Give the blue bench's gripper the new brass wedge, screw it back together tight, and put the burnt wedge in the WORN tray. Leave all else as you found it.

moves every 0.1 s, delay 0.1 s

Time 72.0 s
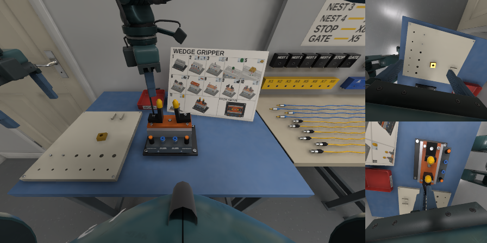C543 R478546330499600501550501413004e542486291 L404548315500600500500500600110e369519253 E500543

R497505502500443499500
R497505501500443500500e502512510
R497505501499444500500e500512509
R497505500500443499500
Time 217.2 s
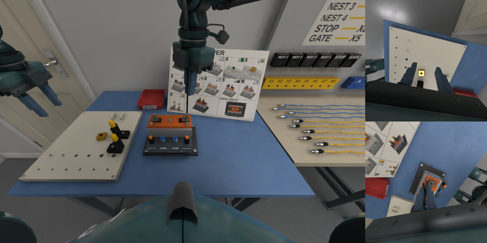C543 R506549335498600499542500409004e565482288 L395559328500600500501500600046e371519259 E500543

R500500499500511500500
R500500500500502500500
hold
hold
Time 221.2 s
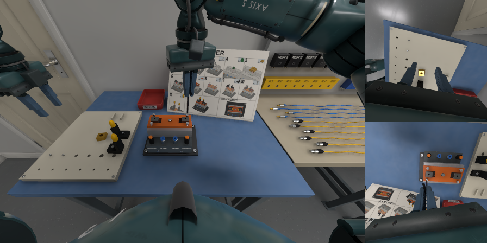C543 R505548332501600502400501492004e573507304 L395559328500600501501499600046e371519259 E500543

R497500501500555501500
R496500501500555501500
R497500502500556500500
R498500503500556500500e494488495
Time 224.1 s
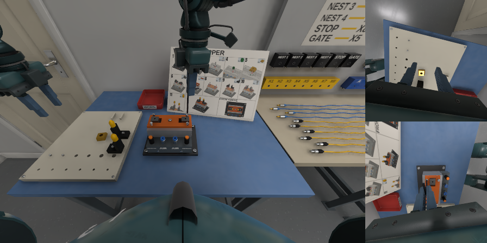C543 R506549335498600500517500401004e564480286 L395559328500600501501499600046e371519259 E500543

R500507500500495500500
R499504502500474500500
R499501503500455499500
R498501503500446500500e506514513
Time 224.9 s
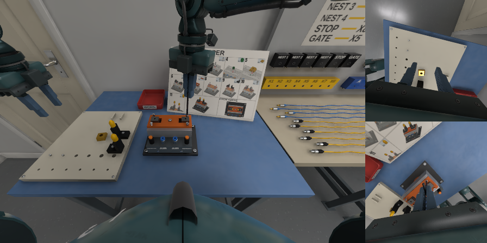C543 R505551336499600498595500468004e567490295 L395559328500600501501499600046e371519259 E500543

R496501500500444500500e500512509
R496501499500444500500e500510507
R497501498500444500500e501511507
R497501497500444500500
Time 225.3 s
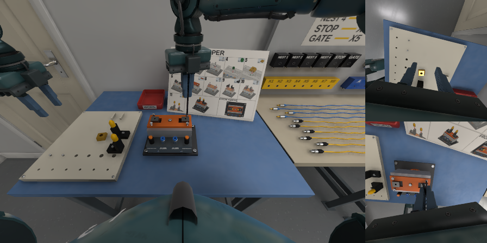C543 R503551336501600498587500550004e567495298 L395559328500600501501499600046e371520259 E500543

R498500497500444500500
R498500497499444500500
R499500496499444500500e503509505
R500500496500444500500e504507504
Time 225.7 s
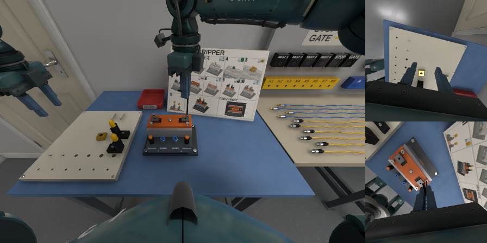C543 R502551334502600499520500598004e568500301 L395559328500600500501500600046e371519259 E500543

R501500496500444500500e505509504
R501500496499444500500e505510504
R502500497499444499500e505510504
R503500497500444499500
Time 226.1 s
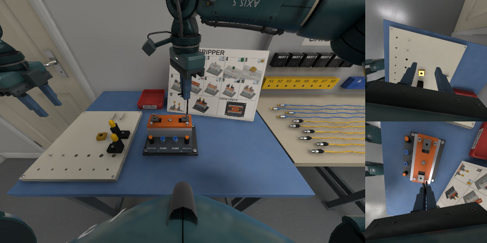C543 R503551333502600501440500580004e570503303 L395559328500600500501500600046e371519259 E500543

R503500497500444500500
R504500498499444500500
R504500499499444499500e505509503
R504500500499444499500e505507502
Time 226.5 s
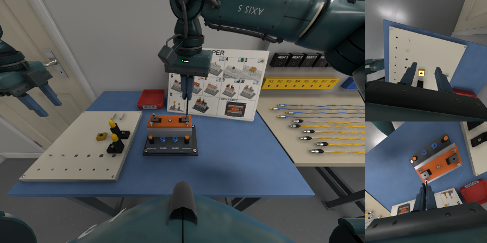C543 R504551332500600502400500509004e573508304 L395559328500600500501500600046e371519259 E500543

R503500500500444499500
R503500501500444499500
R503499502499451500500
R501494500499490500500
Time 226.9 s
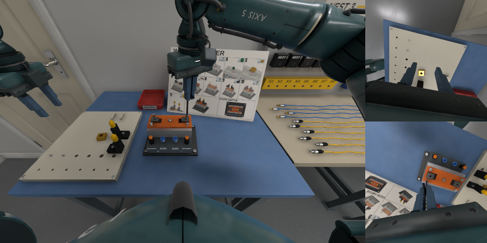C543 R505551333499600502426501432004e575513306 L395559328500600500501500600046e371520259 E500543

R499489498500532500500
R497491497500552499500e495483494
R496497498500555500500
R496500500500555500500
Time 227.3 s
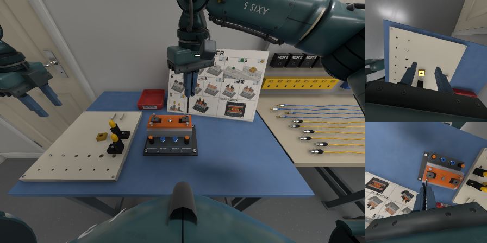C543 R505548332500600502404501471004e573507304 L395559328500600500501500600046e371519259 E500543

R496500501500555501500
R496500501500555501500
R497500501500555500500e494488495
R497500502500555500500
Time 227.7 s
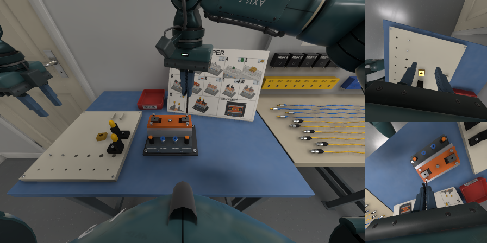C543 R503548332502600501414501551004e570503303 L395559328500600501501499600046e371519259 E500543

R497499503500555501500
R499500504500556500500
R499500504500556500500e495489495
R500500503500555500500e496488494
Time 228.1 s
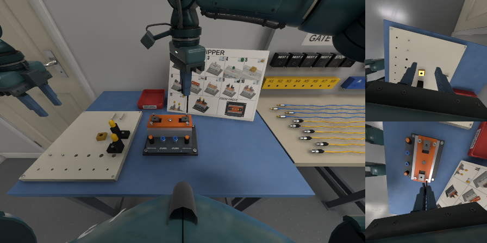C543 R502548334503600499480501598004e568499301 L395559328500600501501499600046e371519259 E500543

R501499503500555500500
R501500504500555501500
R502500503500555500500
R503499503500556500500
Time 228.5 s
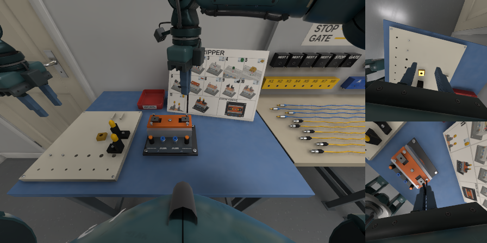C543 R503548335501600498559501581004e567495299 L395559328500600500501500600046e371519259 E500543

R503500502500556500500e499487491
R503500501500555500500
R503500500500555500500
R503500500500555500500
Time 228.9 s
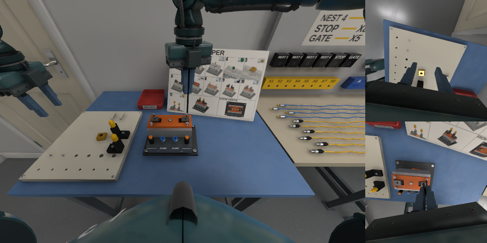C543 R504548336500600497599501510004e567490295 L395559328500600501501499600046e371519259 E500543

R504500500500555500500
R503500499500555500500e497484486
R503499498500556500500
R502499497500556500500
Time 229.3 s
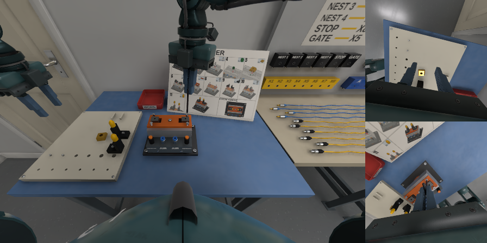C543 R506548336498600499575501433004e565484290 L395559328500600500501500600046e371519259 E500543

R502500497500551501500
R501500498500532500500
hold
R500500500500502500500
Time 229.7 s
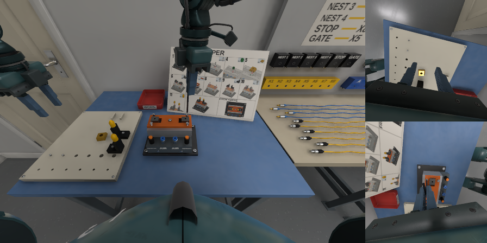C543 R506548335498600500524501403004e563480286 L395559328500600501501499600046e371519259 E500543

hold
hold
R500504500500503500500
R501508500500505500500
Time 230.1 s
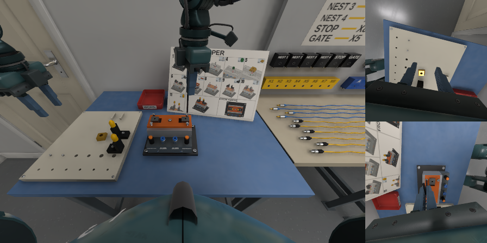C543 R506548335498600500523501403004e564480286 L395559328500600501501499600046e371519259 E500543

R501509500500502500500
R500507501500494500500
R500504502500474500500
R499501503500455499500
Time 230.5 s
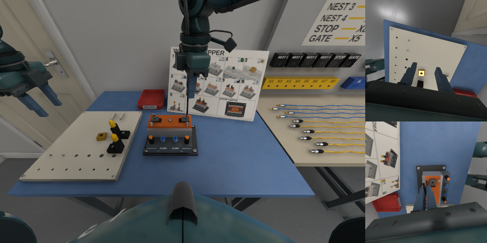C543 R506551335497600500528501404004e565482288 L395559329500600501501499600046e371519259 E500543

R498501503500446499500e505514513
R498501503500444499500
R497501502500444500500
R497501501500444500500
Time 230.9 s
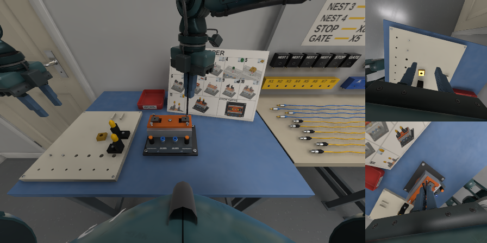C543 R505551336499600498588500452004e567489294 L395559328500600501501499600046e371519259 E500543

R497501500500444500500
R497501500500443500500e501511508
R497501499500443500500
R497501498500444500500
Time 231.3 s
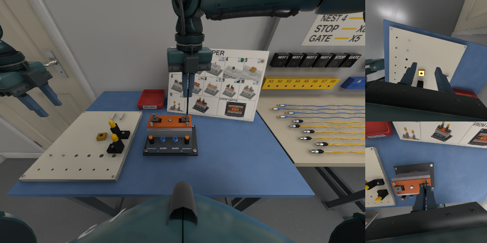C543 R504551336500600498594501534004e567494297 L395559328500600501501499600046e371519259 E500543

R497501497500444500500
R498501497500444499500
R499501496500444499500e502509505
R500501496499443500500e503508504
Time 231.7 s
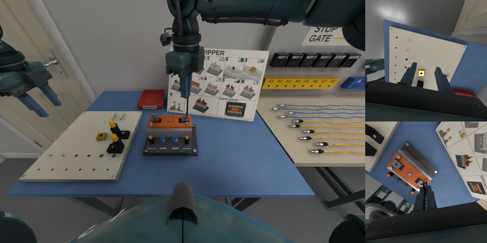C543 R503551335502600499539500592004e568498300 L395559328500600501501499600046e371520259 E500543

R501501496499443500500
R501501496500444499500
R502501496500444499500
R503501497500444499500
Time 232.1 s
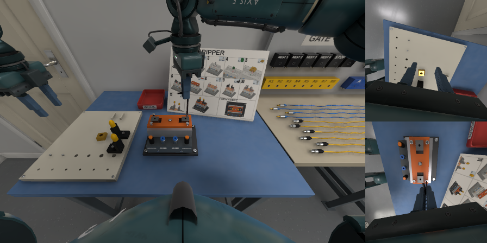C543 R503551333502600501457500590004e570503302 L395559328500600501501499600046e371519259 E500543

R503501498499444499500e506509503
R504501498499444499500
R504501499500444499500
R504501499500445499500
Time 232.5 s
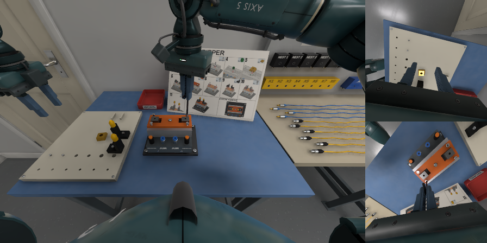C543 R504551332501600502404500528004e573507304 L395559328500600501501499600046e371519259 E500543

R504501500500445499500
R504501501500444499500e505508502
R504501502500444499500
R503500502500452499500
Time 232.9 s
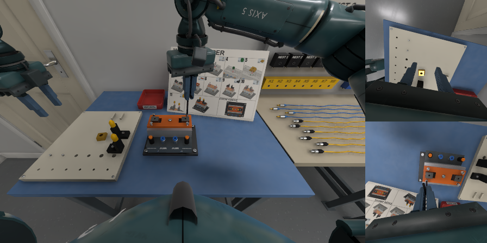C543 R505551332499600503415500447004e575511305 L395559328500600501501499600046e371519259 E500543

R501495501499489500500
R499489499499528500500
R498490498500547499500
R496497498500551500500e496486495
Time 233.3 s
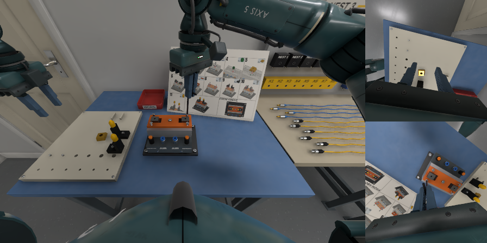C543 R505548332499600502415500448004e574509305 L395559328500600500501500600046e371519259 E500543

R496500499500551501500
R497499500500550501500
R497500500500550500500
R497500501500550500500
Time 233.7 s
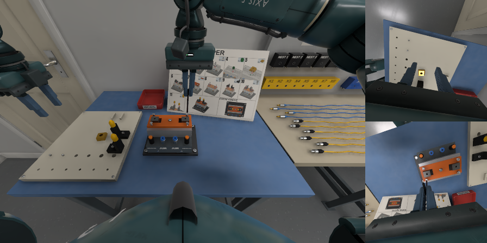C543 R504548332501600502402500521004e572505303 L395559328500600500501500600046e371519259 E500543

R497500502500550500500e494489496
R497499502500551501500
R498500502500551501500
R499500503500547500500
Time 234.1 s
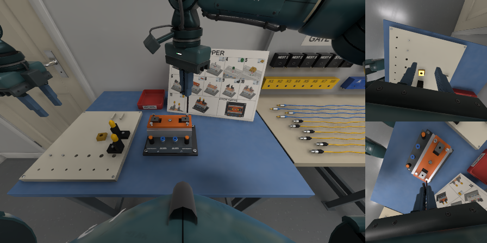C543 R503548333502600501444500583004e569501302 L395559328500600501501499600046e371519259 E500543

R499500502500529500500
R499500501500510500500
R500500500
R501500500500500500500
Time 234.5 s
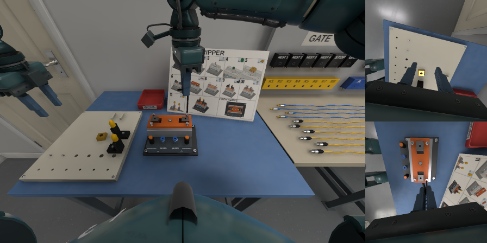C543 R502548334502600500477501597004e568500301 L395559328500600501501500600046e371519259 E500543

hold
R500500500
R500503499500497500500
R500507499500493500500
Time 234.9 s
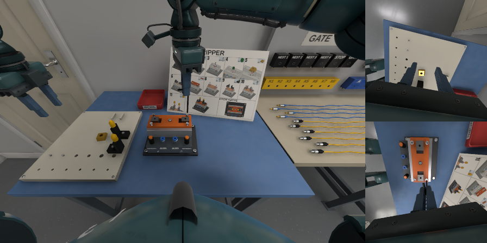C543 R503548334502600500476500597004e569500301 L395559328500600501501499600046e371519259 E500543

R500509500500493500500
R500507500500491500500
R501504498500473500500e504504501
R502501497500453500500e505506502
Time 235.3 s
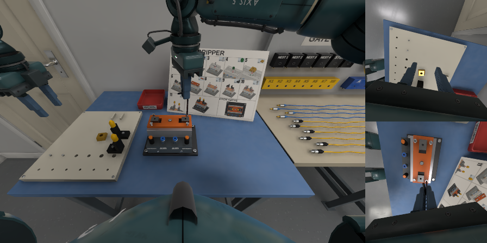C543 R503551333502600501461500592004e570502302 L395559328500600501501499600046e371520259 E500543

R503501498500443500500
R503501498499441499500
R504501499500442499500
R504501499500442499500e506509503
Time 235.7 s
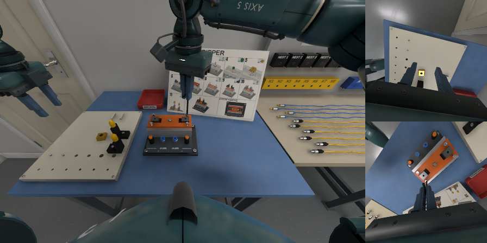C543 R504551332501600502405500532004e573507304 L395559328500600501501499600046e371519259 E500543

R504501500500441500500e505509503
R504501501500441499500e504510503
R503500502500441499500e502512504
R503499502500449499500
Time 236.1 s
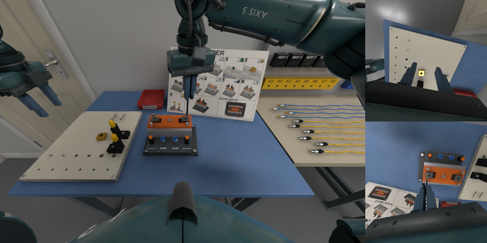C543 R505551332499600503415500448004e575511305 L395559328500600500501500600046e371519259 E500543

R501494500499490500500
R499489498499534500500e496487496
R497491498500555499500e495482494
R496497499500558500500e495486495
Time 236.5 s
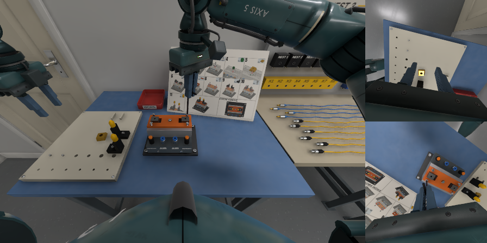C543 R505548332499600502412500452004e573508304 L395559328500600501501499600046e371519259 E500543

R496500500500558501500
R496500500500558501500
R496499501500558500500
R497500502500558500500
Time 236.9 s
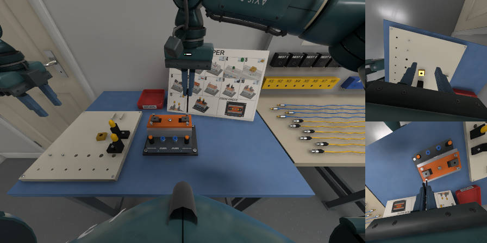C543 R504548332501600502407500536004e571504303 L395559328500600500501500600046e371519259 E500543

R497500502500558501500e495487495
R498500502500558501500
R499499503500558500500
R499500504500558500500
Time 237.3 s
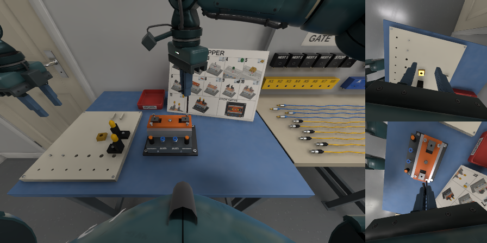C543 R503548333502600500468500595004e569499301 L395559329500600501501499600046e371519259 E500543

R500500504500558501500e495489494
R501500504500558501500e496488493
R502499503500558500500e497488493
R502500503500558500500
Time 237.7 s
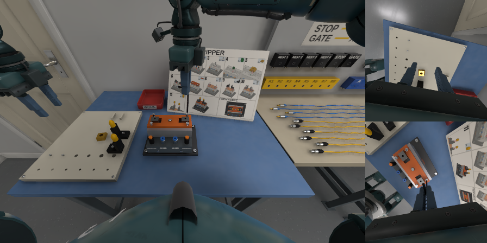C543 R503548335501600498552501585004e567494298 L395559328500600500501500600046e371519259 E500543

R503500502500558500500
R503500502500559500500
R503499501500558500500e497486489
R503500500500554500500
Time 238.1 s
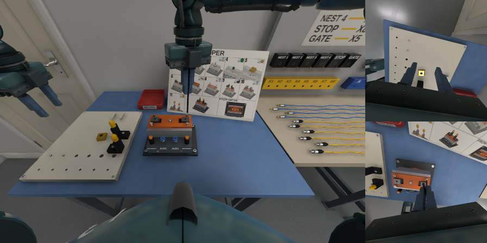C543 R504548336500600498599500514004e566489294 L395559328500600501501500600046e371520259 E500543

R503500500500534500500
R502500500500512500500
hold
hold
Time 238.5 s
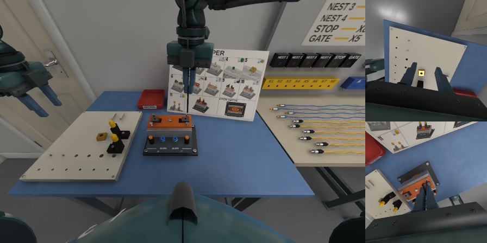C543 R505548336499600498596500473004e566487293 L395559328500600500501500600046e371519259 E500543

R499504500
R498508500500500501500
R499509501500498501500
R500507501500493500500
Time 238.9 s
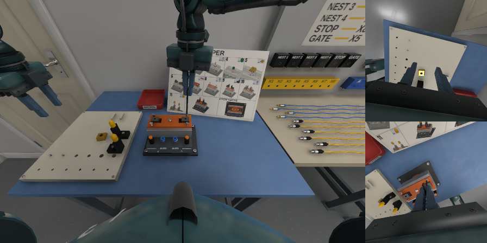C543 R504550336498600498597501474004e566488293 L395559328500600501501499600046e371519259 E500543

R499505500500474499500
R497505500500454499500
R497505500500445499500
R497505499500444500500e501512508
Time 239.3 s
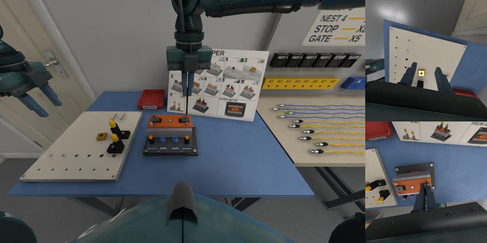C543 R503550336500600498595500531004e567492297 L395559329500600501501499600046e371520259 E500543

R498505498500444500500e502511507
R498505498500443500500e502512508
R499505498500443499500e503512508
R499505497500443499500e503512507
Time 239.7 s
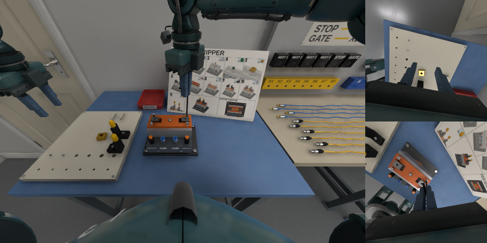C543 R502550335502600499541501591004e567497300 L395559329500600501501499600046e371519259 E500543

R500505497500443500500e504511506
R501505497500443500500
R501505498500443500500
R502505498500443499500
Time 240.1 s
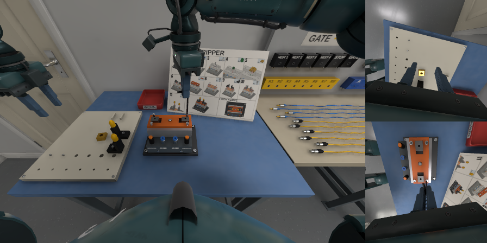C543 R502550333502600501459500591004e569501302 L395559329500600501501499600046e371519259 E500543

R502505499500443499500
R503505499500443500500e507511504
R504505500499443500500e507510503
R504505500500443500500
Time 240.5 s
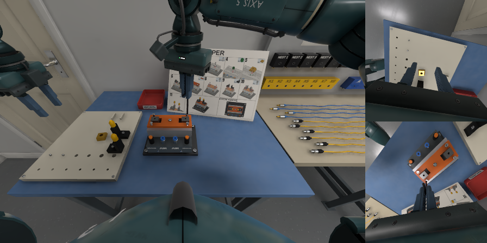C543 R504550333501600502404500529004e572505303 L395559329500600501501499600046e371519259 E500543

R503505501500443499500
R503505502500443499500
R503504502500444500500
R503504503500447500500e505510503
